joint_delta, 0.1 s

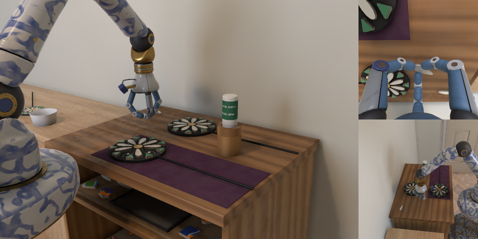R joints 3 31 10 101 -6 48 -50, 529 43 42, 0 1 -100, 50 87 1, 17, tips 0 -16 131, 15 7 133, -15 8 133. Torso joints 490. Base. Camera -233 -760 391, 72 62 -31, 65 -76 -3

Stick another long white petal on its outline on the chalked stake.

R568449515590494467384485t500502499i491498494m509497494 B500500500
